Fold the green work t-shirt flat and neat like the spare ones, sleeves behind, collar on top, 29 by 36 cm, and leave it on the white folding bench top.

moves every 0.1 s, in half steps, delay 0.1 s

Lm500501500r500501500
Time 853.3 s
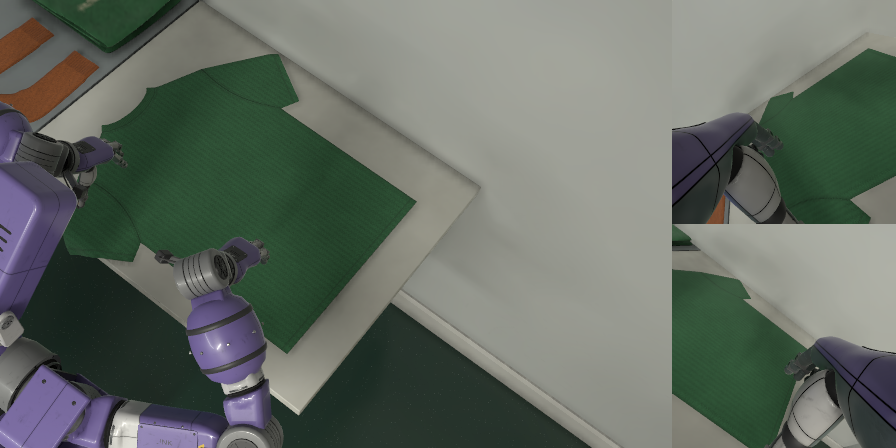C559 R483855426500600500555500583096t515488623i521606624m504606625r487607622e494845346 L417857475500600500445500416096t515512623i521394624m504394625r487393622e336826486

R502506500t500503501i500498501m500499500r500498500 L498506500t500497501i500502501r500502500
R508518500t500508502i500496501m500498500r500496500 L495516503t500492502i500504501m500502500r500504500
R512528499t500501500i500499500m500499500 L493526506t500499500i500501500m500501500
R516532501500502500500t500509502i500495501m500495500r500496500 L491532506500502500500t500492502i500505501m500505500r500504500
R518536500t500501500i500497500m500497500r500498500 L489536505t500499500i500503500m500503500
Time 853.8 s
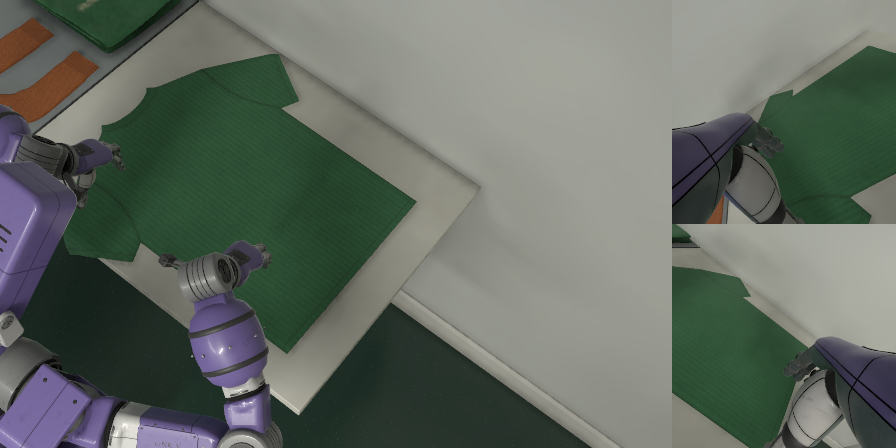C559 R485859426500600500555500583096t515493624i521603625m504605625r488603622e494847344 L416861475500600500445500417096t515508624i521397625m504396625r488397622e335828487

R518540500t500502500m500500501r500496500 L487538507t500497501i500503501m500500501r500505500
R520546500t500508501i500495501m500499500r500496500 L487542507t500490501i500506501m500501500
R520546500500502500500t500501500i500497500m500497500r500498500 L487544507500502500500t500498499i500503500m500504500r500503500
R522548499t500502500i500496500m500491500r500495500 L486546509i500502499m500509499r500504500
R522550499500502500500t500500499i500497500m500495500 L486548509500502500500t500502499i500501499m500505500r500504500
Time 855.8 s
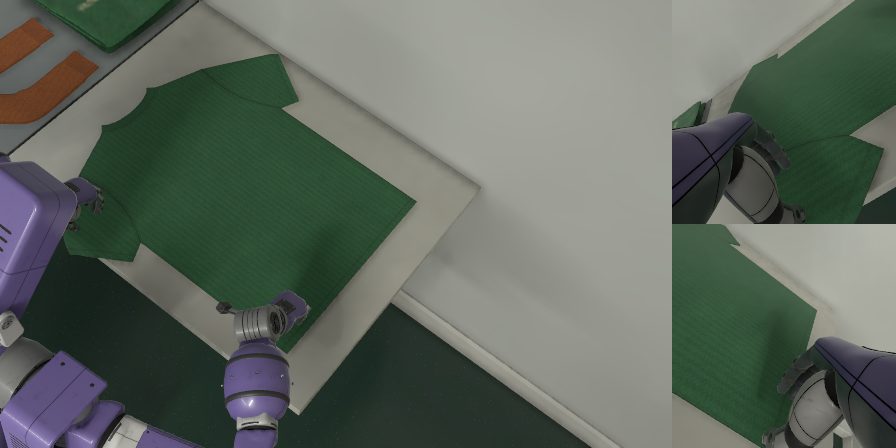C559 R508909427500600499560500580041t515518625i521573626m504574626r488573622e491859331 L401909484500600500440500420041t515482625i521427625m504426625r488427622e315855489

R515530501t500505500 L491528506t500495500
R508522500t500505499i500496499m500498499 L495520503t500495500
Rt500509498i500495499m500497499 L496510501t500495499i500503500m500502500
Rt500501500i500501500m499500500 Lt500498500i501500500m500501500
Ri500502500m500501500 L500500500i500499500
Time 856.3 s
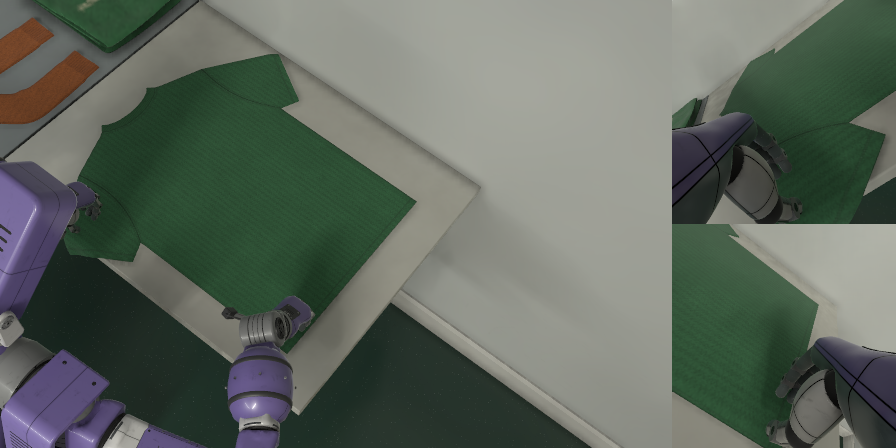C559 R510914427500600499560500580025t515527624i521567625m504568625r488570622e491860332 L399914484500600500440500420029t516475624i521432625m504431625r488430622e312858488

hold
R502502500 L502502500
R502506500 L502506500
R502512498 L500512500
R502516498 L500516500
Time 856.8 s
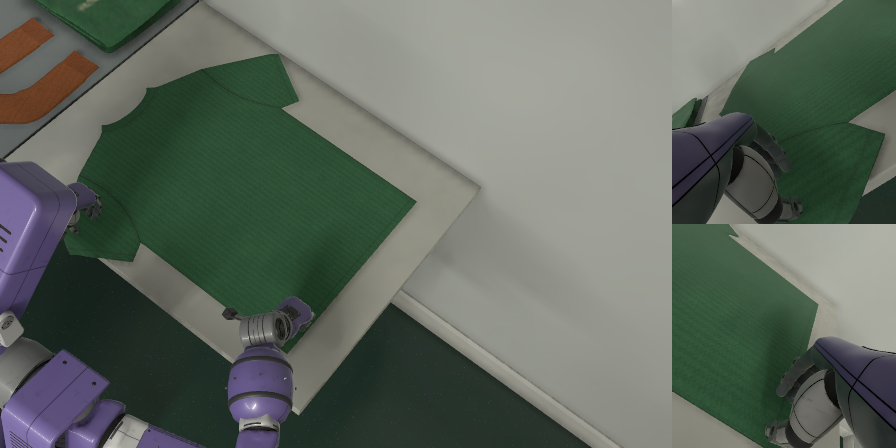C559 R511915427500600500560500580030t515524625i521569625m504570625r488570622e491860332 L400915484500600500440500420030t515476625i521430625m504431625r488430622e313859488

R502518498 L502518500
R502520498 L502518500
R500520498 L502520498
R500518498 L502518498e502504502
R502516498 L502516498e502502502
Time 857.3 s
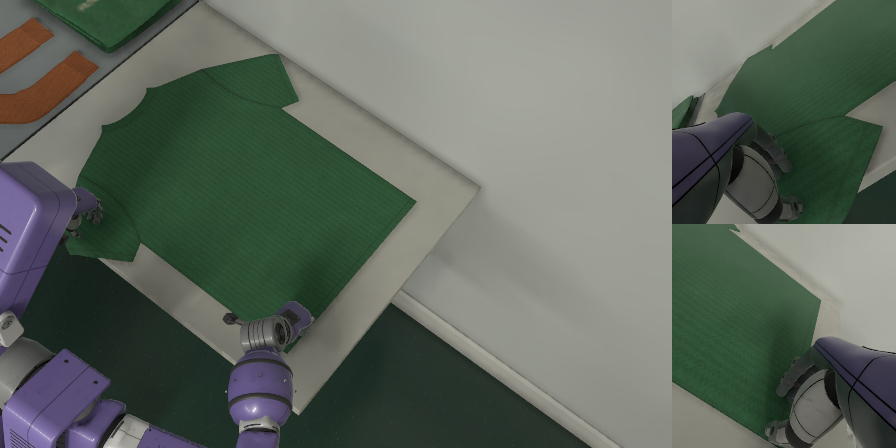C559 R511920426500600500560500580030t515524625i521569625m504570625r488570622e491861332 L400920484500600500440500420030t515476625i521430625m504431625r488430622e313861488

R502514498 L502514500e502502502
R500510498 L500510500
hold
Lm500499500
Ri500500501 L500502500t499500500
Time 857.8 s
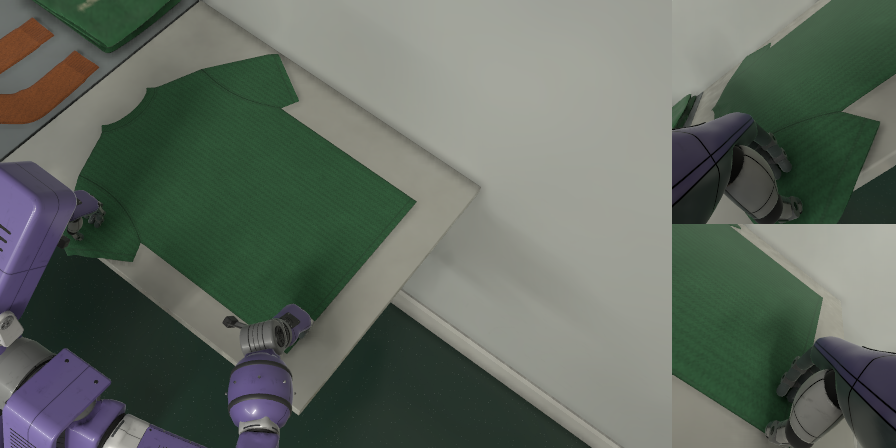C559 R511922426500600500560500580030t515524625i521569625m504570625r488570622e491861332 L400922484500600500440500420030t515475625i521430625m504431625r488430622e314861489

hold
Rm500500501 Lt499501500
hold
Ri501500500 Li501500500
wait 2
Ri500501500
Lm499500500
Rm499500500 Lm499500501
Lt500501499i499500500
Rm500500499 L500502500
R502504500i500501499 L500504500m500499500
Lt500500501
R500504500 Lt500501501i500501500m500501500r500502500
L500504500t501496500i500503500m500503500r500507500
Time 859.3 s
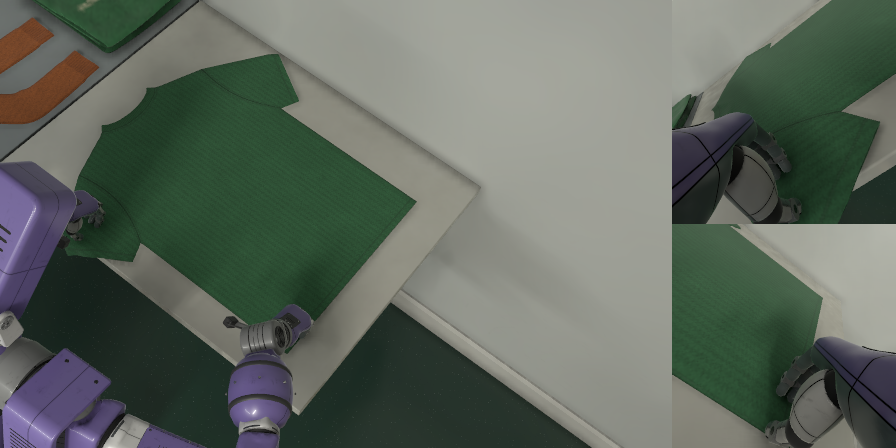C559 R511922426500600500560500580030t515524625i521569625m504569625r488570622e491861332 L400922484500600500440500420031t515476624i521431625m504431625r488430622e314862489

Lt501494499i500505499m501504499r500507500
Ri500500501m500500501 Lt501496499i500503499r500506500
Rt499500500 Li500502500m500502500
Lt500501500
Lt500502501i500500501m500500501
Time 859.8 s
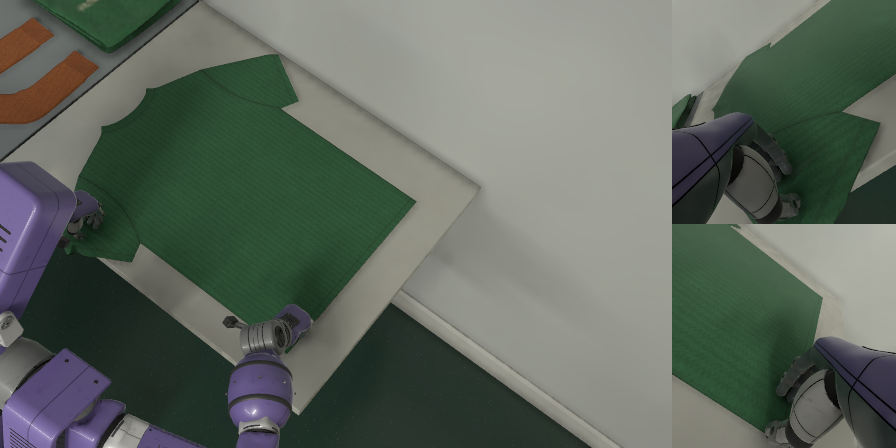C559 R511922426500600500560500580030t515524625i521569625m504569625r488570622e491861332 L400922484500600500440500420022t516472623i521434625m504435625r488438622e314862489

Lr500501500
Lm500501500r500502500
Lt499500500i500501500
Lr500502500
Lm500501500
hold
Rt500500499
Ri499501500
Ri499501501
Rt500500501
Rt500500501
Ri501502500m500501500
Rt500501500i501500500m500500501
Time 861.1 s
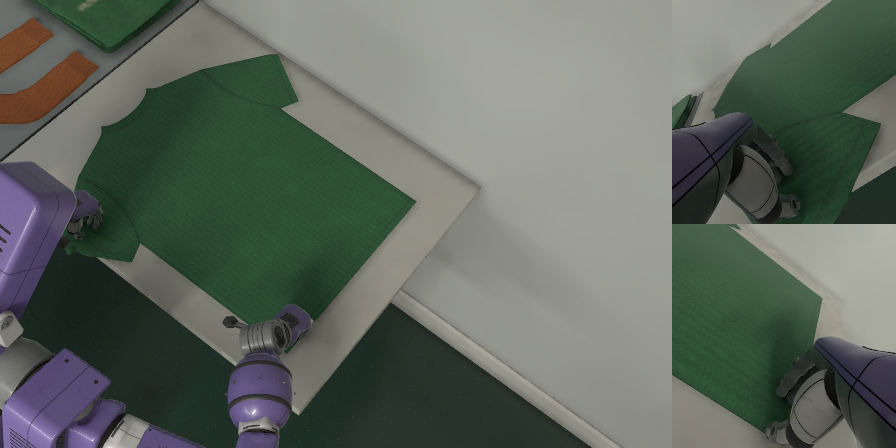C559 R511922426501600500560500580030t515524625i521569626m504569625r488570622e491861332 L400922484500600500440500420022t515473624i521435625m504436625r488441622e314862489

R502504502t500504499i500496499m500499500r500494500 L500504500r500499500
Rt501508498i500494499m500498499r500493500 L500504502m500499500r500493500
R503504503t501513497i500491498m500496499r500494500 L503504503t500498500
R503504503t502518495i500489497m500495498 L503504503t500499500m500500501r500498500
R503504503t502522492i499486496m500493498r500498500 L503504505r500503500
R503502503m500494499r500498500 L503504505t501492498i500504499m500502499r500506500
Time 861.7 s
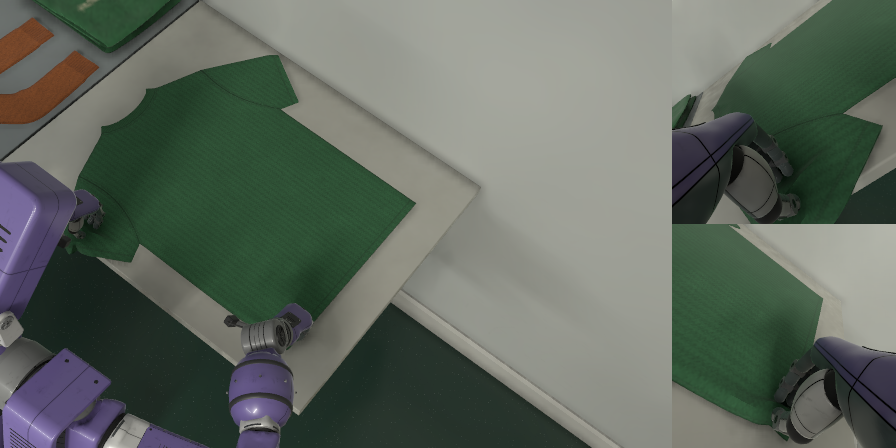C559 R512922426500600500560500580004t516541620i521558623m504564623r488562622e491861332 L401922484500600500440500420021t515472624i521436625m504436625r488436622e314862489

R503500505t501514494i500489496m500494499r500497500 L503504505t502482495i500510497m500504498
R503500505r500497500 L503504503t503474491i500514495m500506497
R503502505t502516493i500487496m500496499r500497500 L503502503t503478491i500513495m500506498r500502500
R503502503m500496499r500497500 L503500503t502484493i499511496m500505499
R503502503t502518492i499485495m500495499r500497500 L503500503t502484493i499512496m500505499r500502500
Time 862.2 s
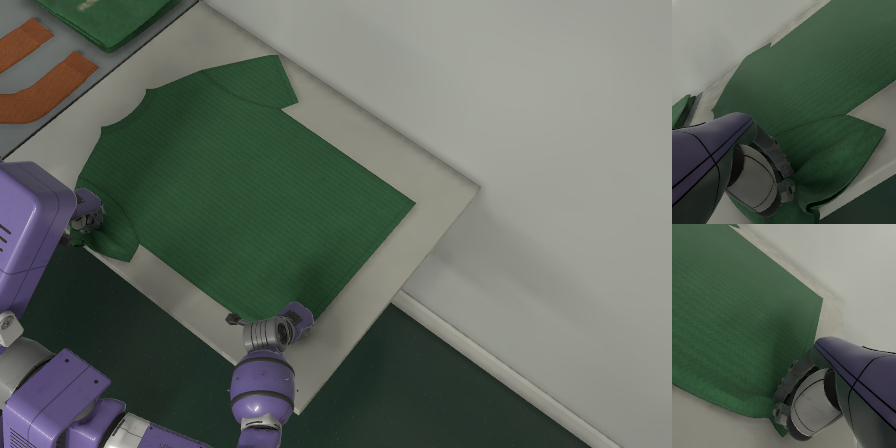C559 R512922427500600500560500580000t517543620i522557624m504558623r488558622e492862333 L401922486500600500440500420000t516457620i521443623m504443623r488442622e315862489

R503502503 L505500505t502483492i499513495r500503500
R503502503t502520491i498484494m501495498r500498500 Lt502482492i499514495m501505499r500503500
R505502503m501494498r500498500 L503502505i499515495m501505499r500503500
Rt502521490i498483493 Lt502481491i499516494m500506498
R502504502r500498500 Lt503480491i500516494r500502500
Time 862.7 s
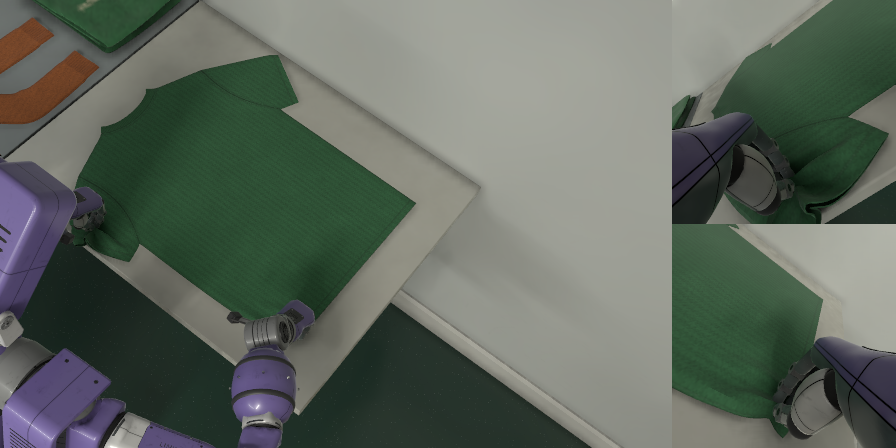C559 R513922428500600500560500580000t516543621i521557625m505556623r488554622e492862334 L402922487500600500440500420000t516456621i520444624m504445624r488446622e315862489

Rm500494498 Li500516493r500502500
Rt502522490 Lt503479490i499517493m501506498
Lm501506498r500502500
Ri498482493r500499500
Rt502522489m500494497 Lt503479490i500518493m500506498
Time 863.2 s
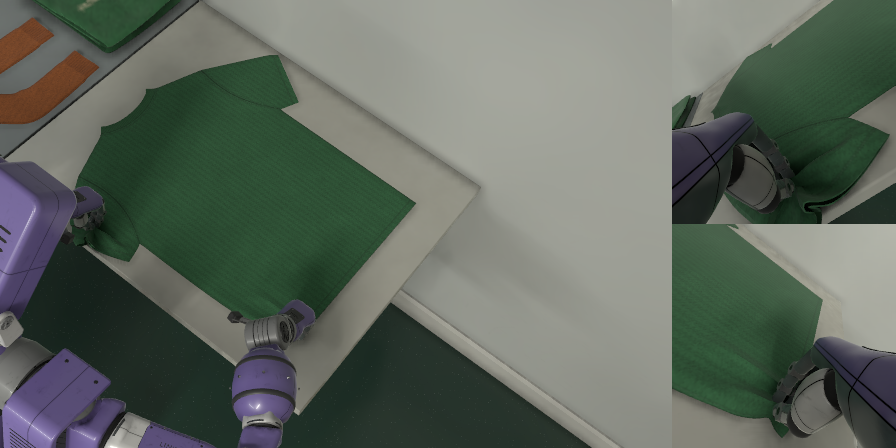C559 R513922428500600500560500580000t516544622i522557625m504556624r488552622e492862334 L402922487500600500440500420000t515456621i520444625m504447624r488449622e315862489

Ri498481492m500493497r500499500
Rt503523489r500499500 Lt503478489m501507497r500501500
Rt503523489 Li497517493
Ri494485494r500499500 Lr500501500
Rm501492497 Lt502478489m500507497r500501500
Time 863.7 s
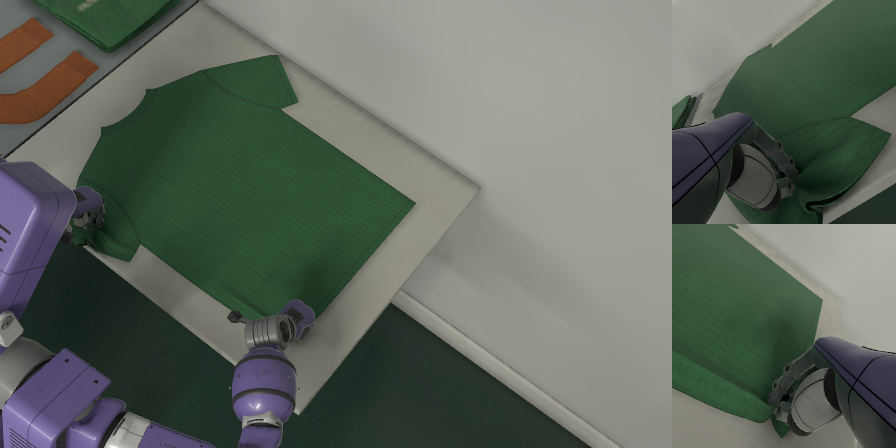C559 R513922428500600500560500580000t515545622i527552624m504556624r488551622e492862334 L402922487500600500440500420000t517455622i526448625m505447624r488450622e315862489

Rt503522489r500499500 Li493513494
Rt504523489i494485493 Lt502477489i492513494
Ri494484493m500492496r500499500 Lm501507497r500501500
Ri496483492m500491496 Li496516493
Ri500481492r500499500 Li498518491m501508496r500501500
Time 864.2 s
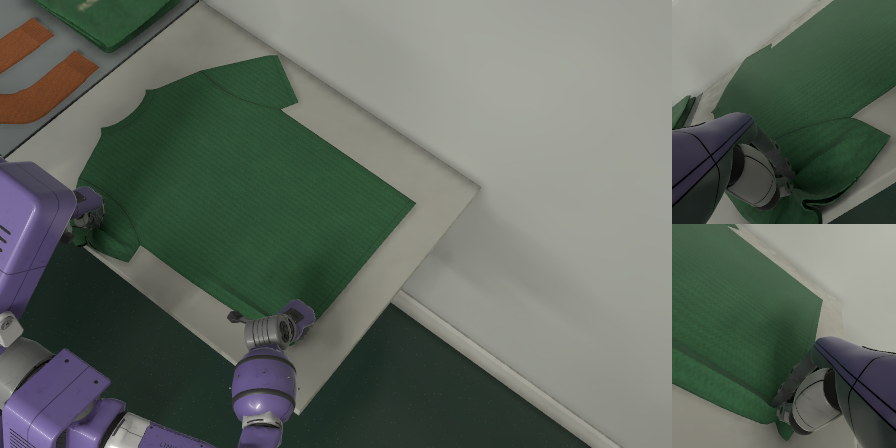C559 R513922428500600500560500580000t511545622i519554626m504556625r488550622e492862334 L402922486500600500440500420000t514454622i520446625m504447625r488451622e315862489

Rt507523488 Li500519492m500509496
Rr500499500 L500504500t503477488
Rt506524488 Lr500501500
Lt502476488
hold
R500500500 L500496502
R502496500 L501486504m501508496
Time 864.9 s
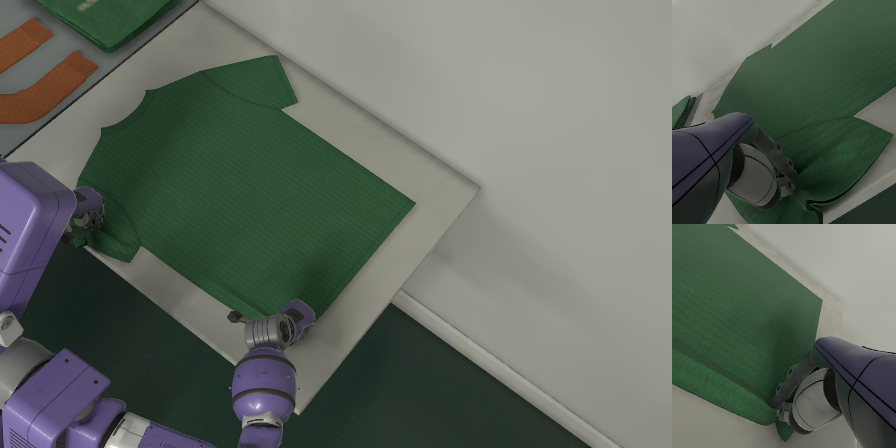C559 R513922428500600500560500580000t512545622i522553626m504556625r488549622e492862334 L402922487500600500440500420000t516455622i523447626m504449625r488453622e315862489

R502490502 L506474507
R505486503498502502500m501490495 L508468508
R505484505 L511462514498500500500
R506484509498500502500 L514460517
R506482509497500503500 L517456521e509472502
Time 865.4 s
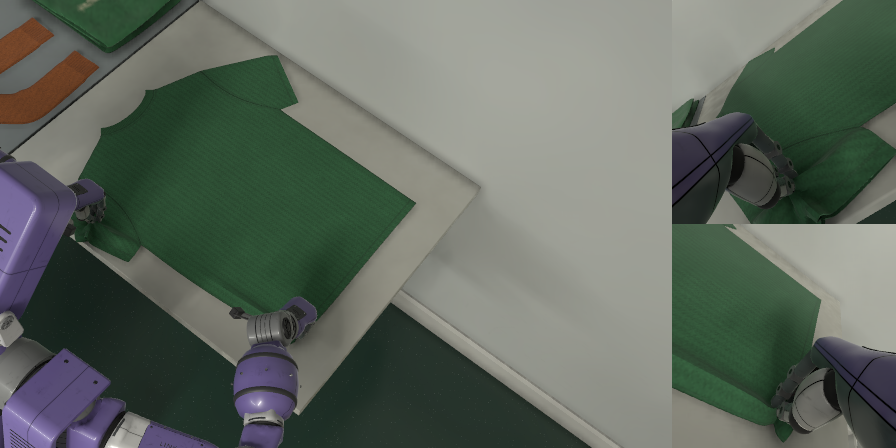C559 R514919429499600499560501580000t512545622i521553626m504556625r488549622e492861335 L403916488500600499440499420000t516455622i523447626m503449625r488453622e316859489

R508482510497500503500 L518454525498500502500
R511482512497500503500 L521454530
R511484512495500503500 L523458530498500502500
R512482516495500503500 L526458535498500502500
R512484516495500503500 L528460537
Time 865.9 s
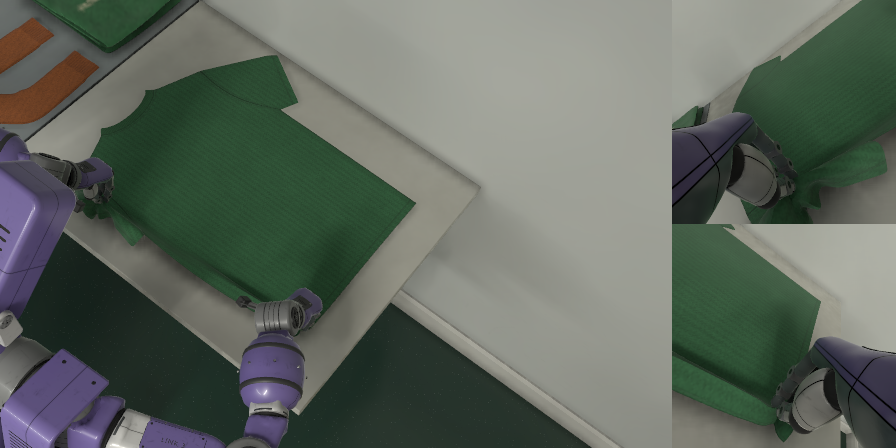C559 R516915432497600496560506580000t512546622i521553626m504556625r488549622e494860339 L408904495498600498440497420000t516455623i523447626m503449625r488453622e319853490

R514484515495500503500 L531464538496500501500
R514486517495500503500 L531468540496500501500
R514488517493500506500 L532472544497500503500e534480505
R514490519493500506500e507498533 L534476544
R514492519495500505500e507490531 L535482546498500502500
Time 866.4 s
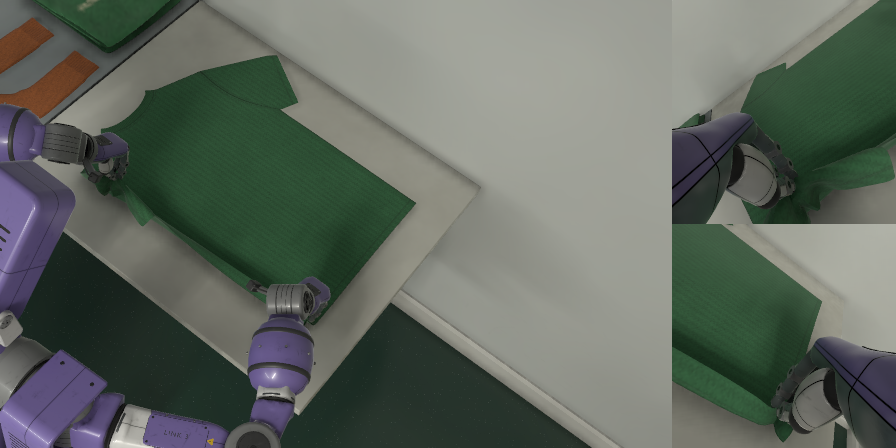C559 R519911436493599490560512579000t512546622i521553626m504556625r488549622e496861347 L416895505496600495440494420000t516455622i523447626m503449625r488453622e327848491

R514492519495500503500e505492534 L535486546498500500500
R514498519493500504500 L535496546497500503500
R514500519493500506500 L535500548
R516504519493500506500 L535510546497500503500
R514502519495500503500 L535512546
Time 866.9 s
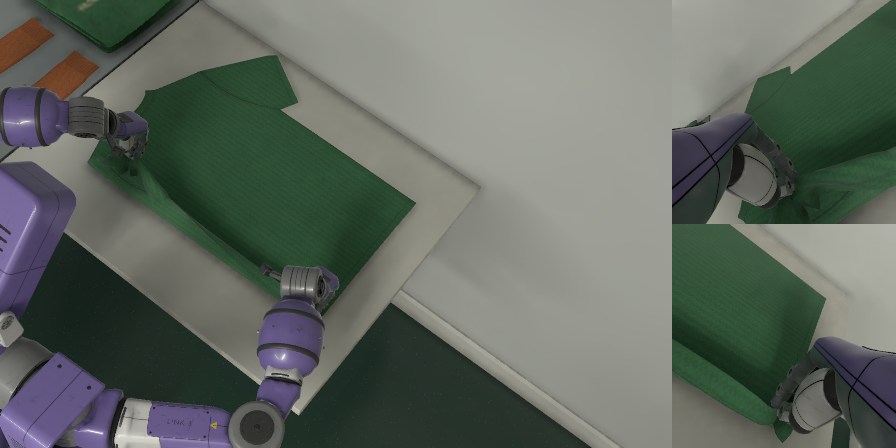C559 R522910440488598485559519578000t512546622i521553626m504556625r488549622e497860355 L425893517494599492440490421000t516455622i523447626m503449625r488453622e338847492

R509502514497500503500 L525510531
R505502505498500500500
hold
R500500498
hold
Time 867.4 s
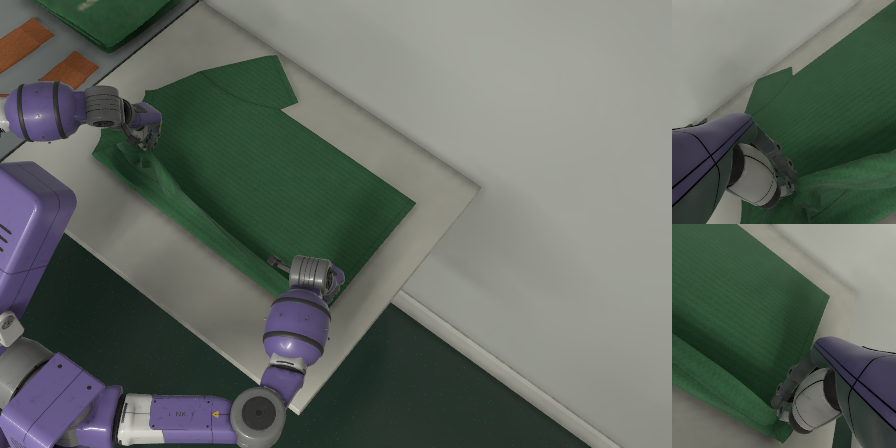C559 R524910443486597481559523578000t512546622i521553626m504556625r488549622e497860361 L430895523493599491440489421000t516455622i523447626m503449625r488453622e344849492

hold
hold
L500500500
hold
L500500500498500500500
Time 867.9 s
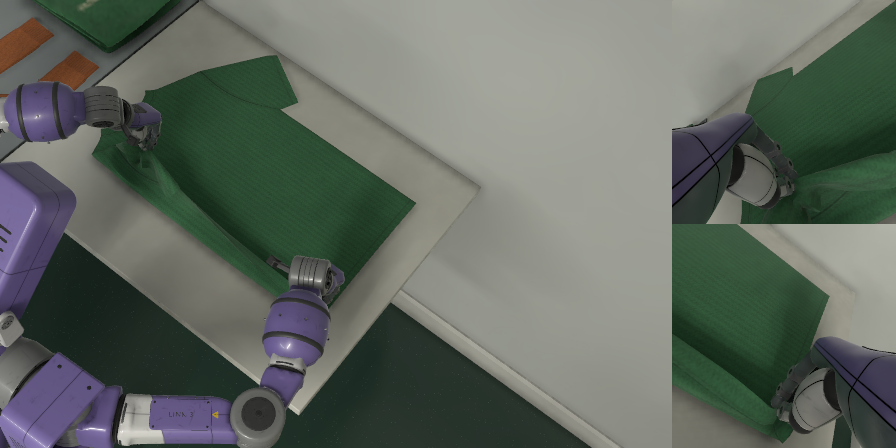C559 R524910443486597481559523578000t512546622i521553626m504556625r488549622e497860361 L430895523493599491440489421000t516455622i523447626m503449625r488453622e344849492

hold
hold
hold
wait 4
R506504507497500503500 L512512518500500502500
R511508514495500505500 L526522535498500502500
